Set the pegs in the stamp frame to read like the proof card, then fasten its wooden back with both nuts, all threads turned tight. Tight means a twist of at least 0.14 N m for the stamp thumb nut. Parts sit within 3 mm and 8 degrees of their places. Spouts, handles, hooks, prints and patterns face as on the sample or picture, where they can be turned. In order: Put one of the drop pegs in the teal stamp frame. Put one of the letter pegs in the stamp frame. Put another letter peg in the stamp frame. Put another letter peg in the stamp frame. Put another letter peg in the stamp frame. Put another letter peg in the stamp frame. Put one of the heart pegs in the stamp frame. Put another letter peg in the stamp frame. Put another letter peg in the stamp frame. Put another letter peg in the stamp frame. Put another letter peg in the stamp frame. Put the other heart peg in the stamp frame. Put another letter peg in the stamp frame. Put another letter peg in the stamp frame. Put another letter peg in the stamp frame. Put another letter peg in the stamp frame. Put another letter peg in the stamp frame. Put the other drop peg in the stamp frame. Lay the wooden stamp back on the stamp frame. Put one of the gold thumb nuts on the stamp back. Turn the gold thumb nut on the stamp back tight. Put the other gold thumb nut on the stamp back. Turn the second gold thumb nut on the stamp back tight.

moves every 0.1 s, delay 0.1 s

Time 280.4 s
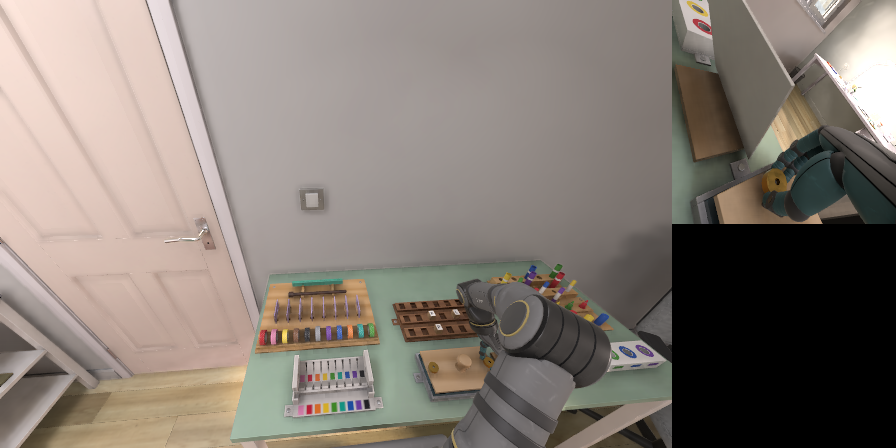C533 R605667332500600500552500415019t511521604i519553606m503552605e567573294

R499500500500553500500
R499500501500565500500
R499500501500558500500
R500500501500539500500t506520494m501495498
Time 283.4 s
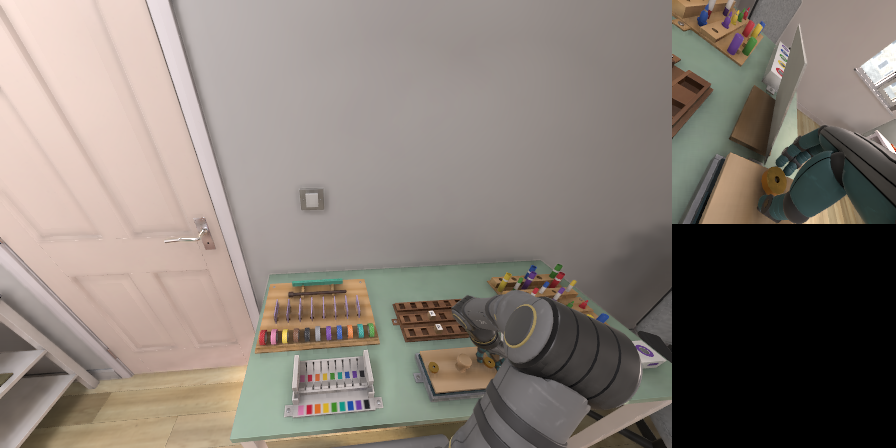C533 R605667332500600500594500466030t512518605i517561605m503560605e560565286

R501499500500508500500t500504500i500496500m500495500e506503502
R501499500500515500500t500499500i500496500m500495500
R501500500500522500500i500496500m500495500
R500500500500530500500i500496500m500495500
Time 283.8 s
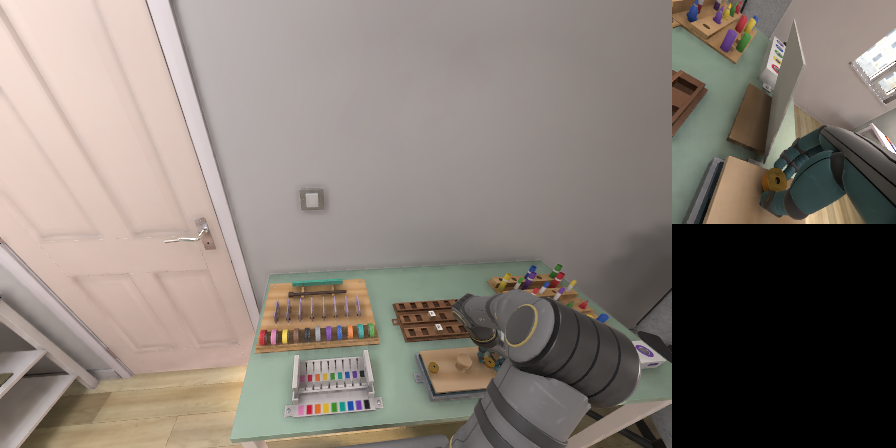C533 R605667332500600500591500459023t512520605i517557605m503555605e562566287

R500500500500535500500i500501500m500495500
R499500500500539500500t501506499i500498499m500499499
R499500500500538500500t502514497i500494498m501497498
R499500501500529500500t502519495i500490497m501495497
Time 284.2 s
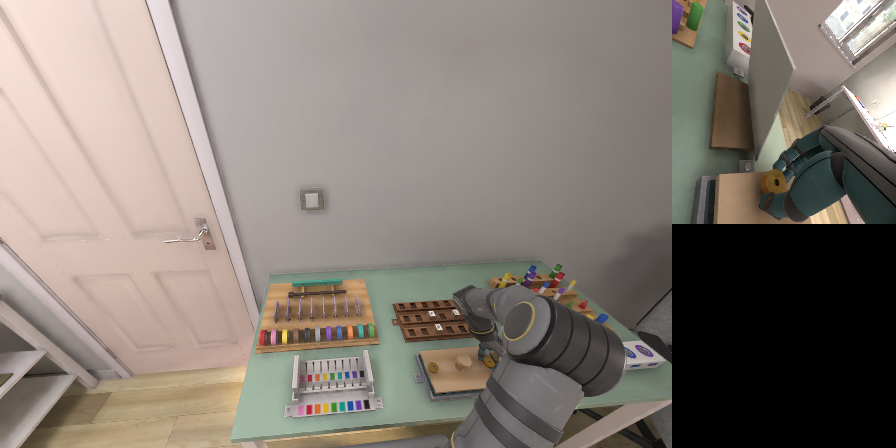C533 R605667332500600500568500427022t512519605i518555605m503552606e566571292

hold
Ri499490497m500493497
hold
Rt503517495i499490497
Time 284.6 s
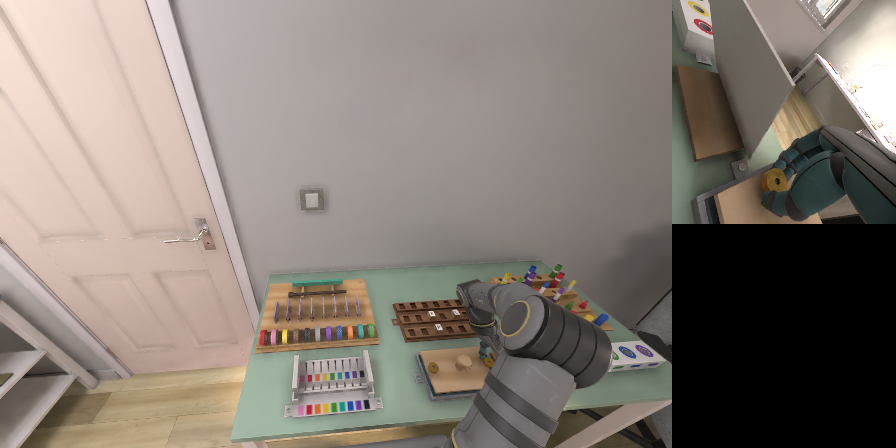C533 R605667332500600500552500415020t511521604i518554605m504553605e567573294

hold
R500500500500512500500t504518495i500489497
R500500500500533500500m500492497
R500500500500553500500
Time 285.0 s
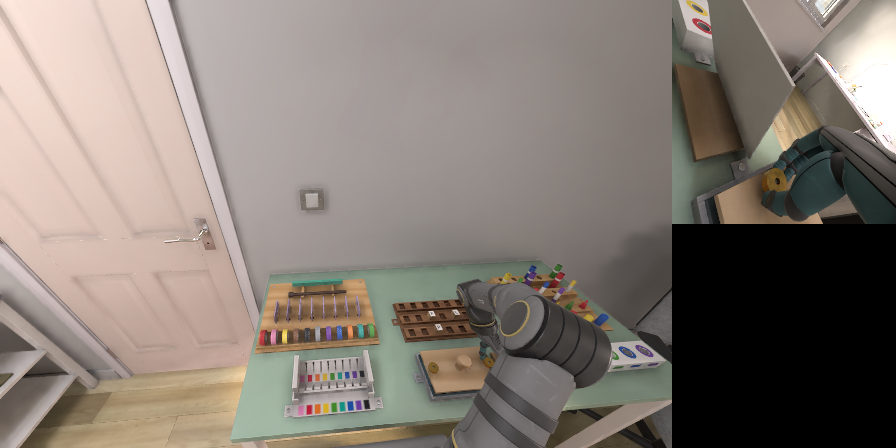C533 R605667332500600500548500412019t512521604i518554605m503552605e568575295

R499500501500565500500
R499500501499558500500
R500500501499539500500
hold
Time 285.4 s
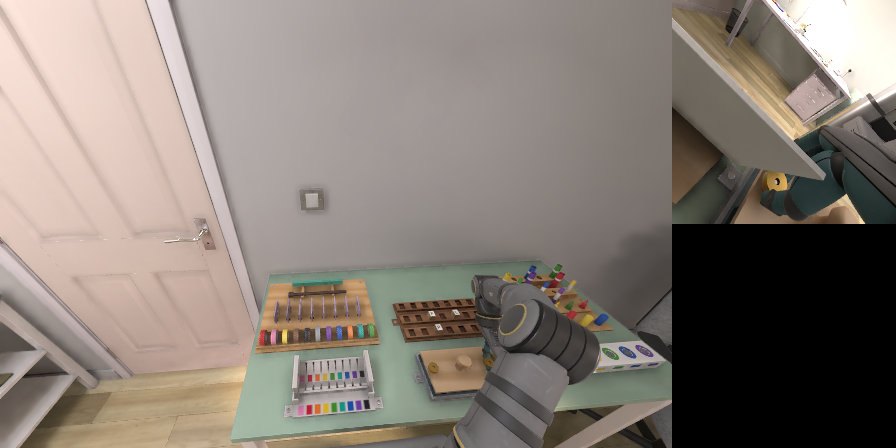C533 R605667331500600500493500400019t512521604i518554605m503552605e573581298

hold
R500500500t502516496i499491497m501494498
Rt502514496i499492497m501495498
Rt502516496i499491497m501494498
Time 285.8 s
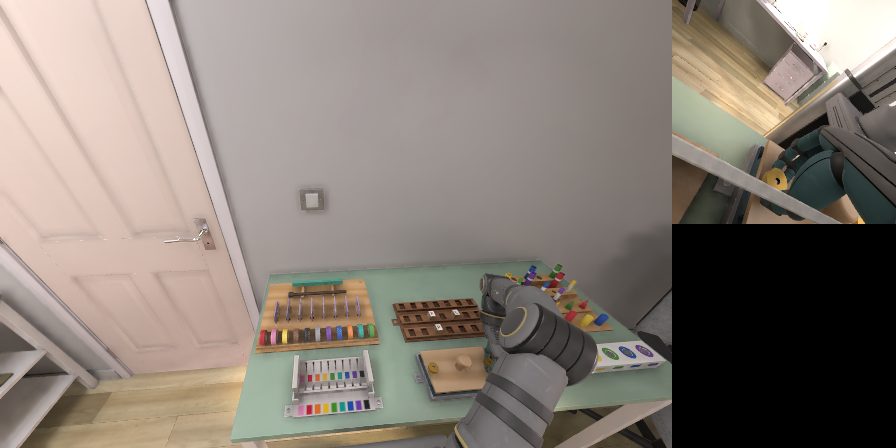C533 R605667332500600500477500403020t512521605i518555605m503553606e574583298

Rt501510498i499494499m500496499
Rt500503500i500498500m500499500
R500500500500499500500t500499500i500501500m500501500
R500500500500498500500
R500500501500495500500t500499500i500502500m500502500
R500500501500486500500t500498500i500502500m500503500
R500500500500476500500t500496500i500504500m500505500
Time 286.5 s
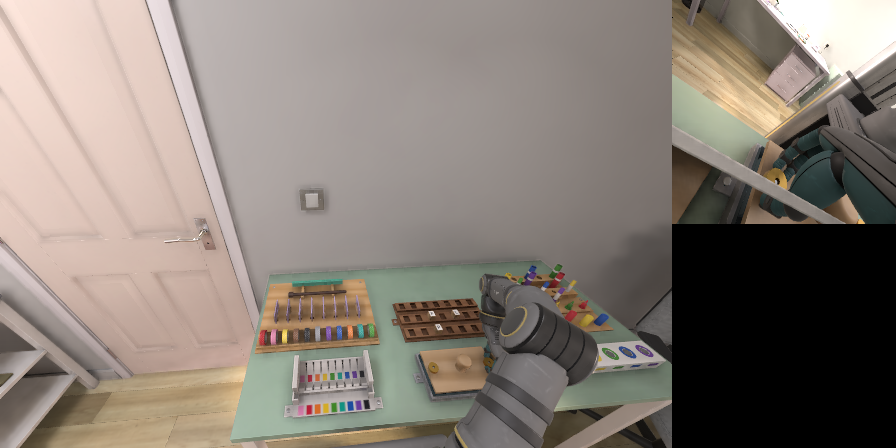C533 R605667332500600500479500402024t512519605i518556605m503554606e574583298

R500500500500463500500
R500499500500455500500t500499500m500505500
R500499501500449500500t500501500
R500499501500447500500
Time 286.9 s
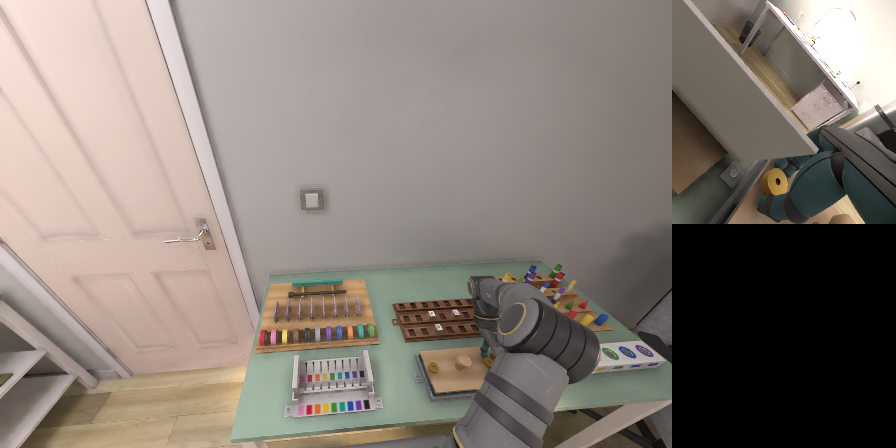C533 R605667332500600500525500403031t512516605i518560605m503560606e570577297

R500499501500446500500
R500499500500448500500
R499500500500462500500t500501500
R499500500i499501500
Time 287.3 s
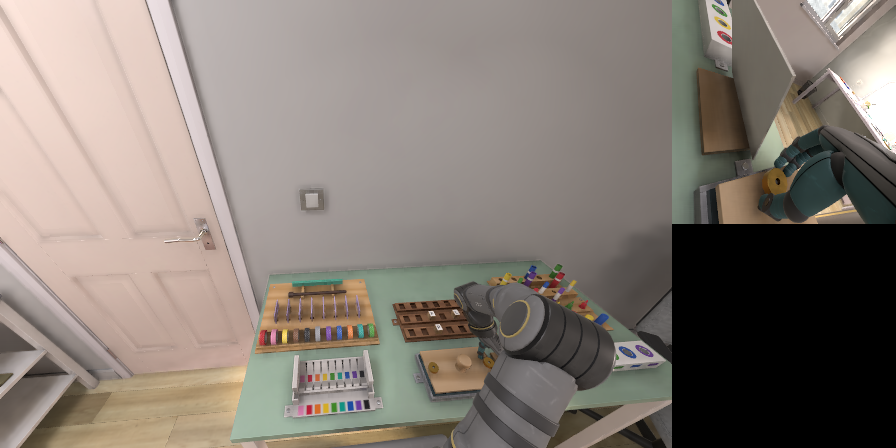C533 R605667332500600500572500431031t512517605i518560605m503561606e565570291

hold
hold
hold
R500499500500500500500t500503500i500498500m500496499
R501499501t500506500i500495500m500494499
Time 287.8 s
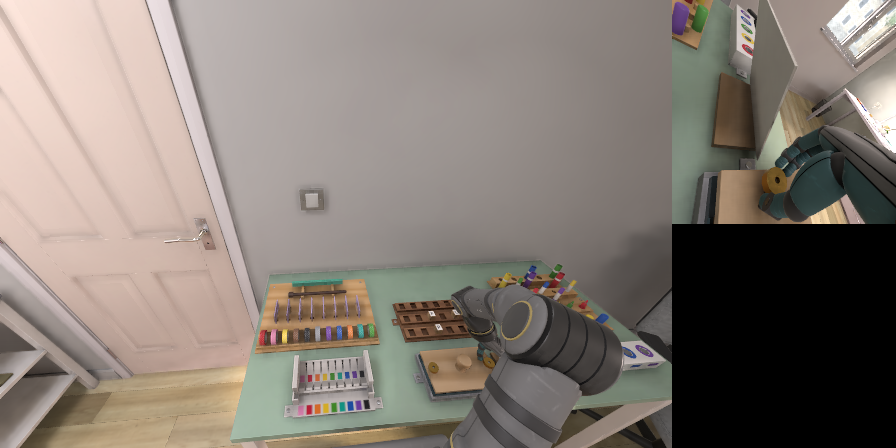C533 R605667332500600500577500436030t512518605i517561605m503561606e564569291

hold
R501500501t500501500i500495500m500495500
Ri500495500m500496500
Ri501500500m500496500
Rt501506499i500498499m500499500
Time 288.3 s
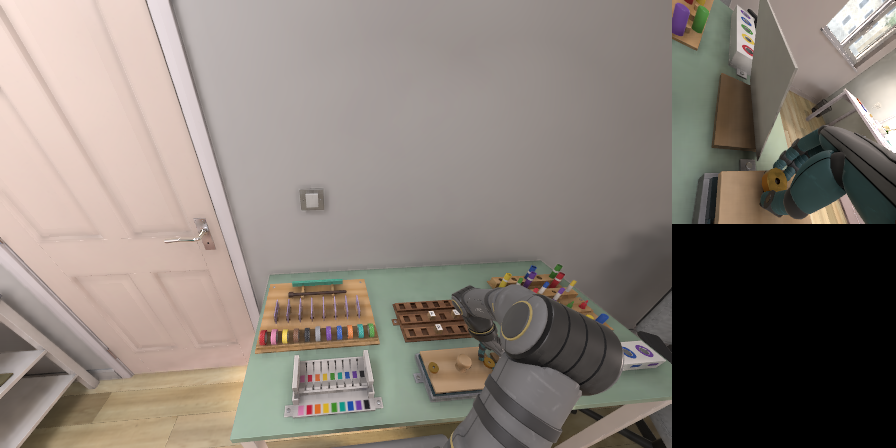C533 R605667332500600500577500436022t512520605i517555606m503554605e564569291

Rt502514497i500493498m500498499
Rt502518495i499489497m501496498
hold
Rt502517495m501495498
Ri500489497
Rt502517495
Rt502518495m500494498
hold
R501500500500501500500t502519494
R500500500500503500500i499489496
R500500500500507500500t502520494
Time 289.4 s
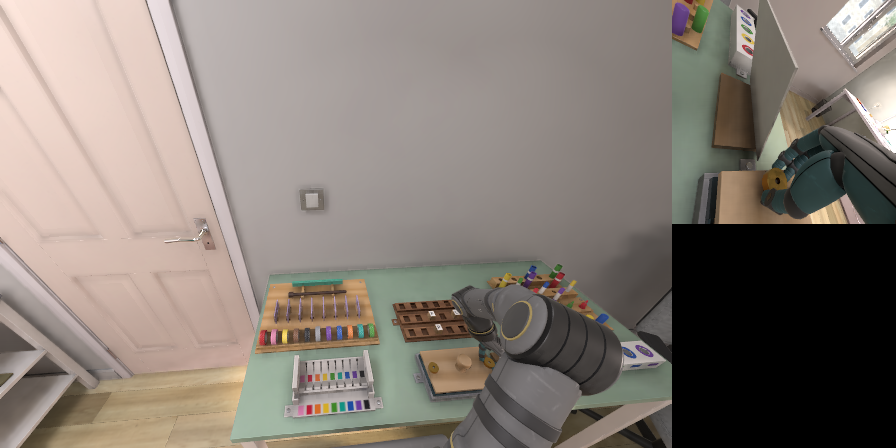C533 R605667332500600500577500436019t512522605i519554605m503553605e564569291

R500500500500512500500t503522493i498487496
R500500500500519500500m500493497
R500500500500525500500i499487495
R500500500500530500500t503522492i499486495
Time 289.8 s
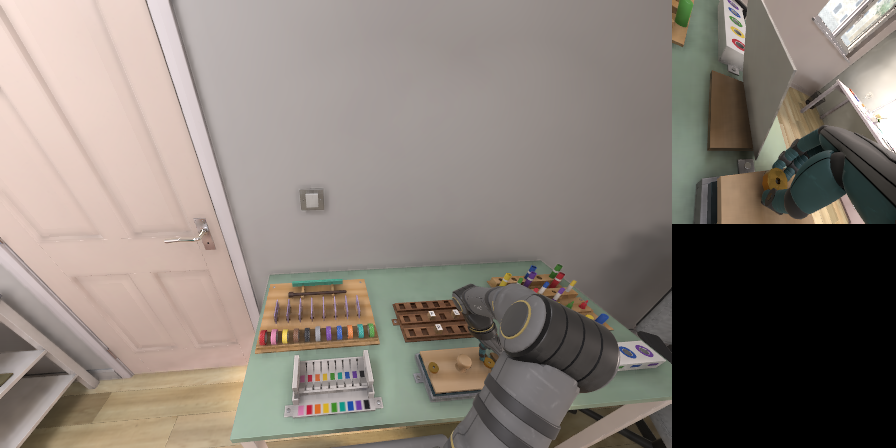C533 R605667332500600500567500426019t512522605i518555605m503553605e566571293

R500500500500532500500
R500500501500533500500
R500500501500532500500
R500500501500530500500
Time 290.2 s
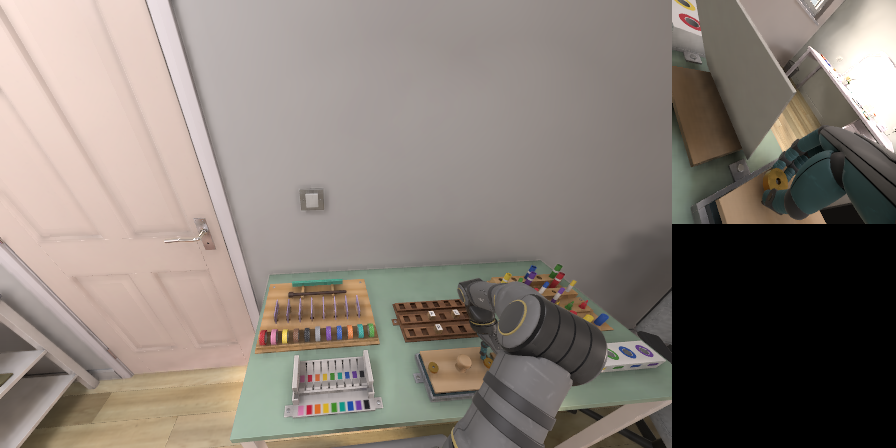C533 R605667332500600500542500409019t511522604i518554605m503553605e568575295

R499500500500526500500
R499500500500521500500
R499499500500516501500
R500499500500510501500t506522493m501492497
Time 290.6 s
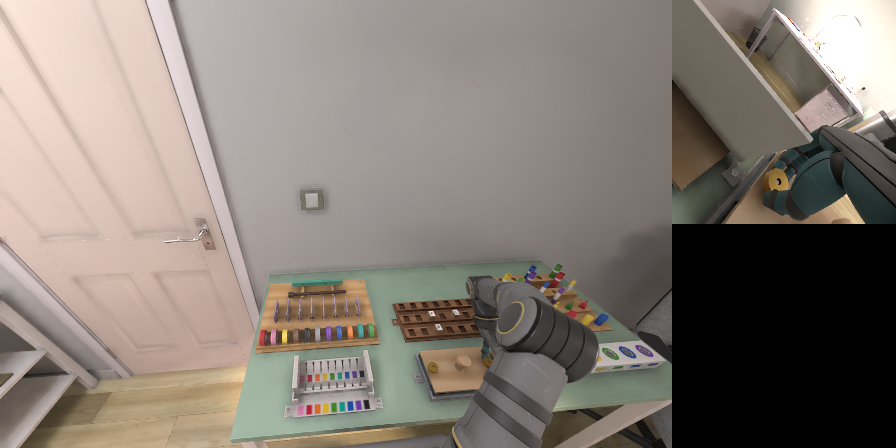C533 R605667332501600500513500401019t510523604i518554605m503554605e571579298

hold
R500500500500502500500
hold
Rt508522493
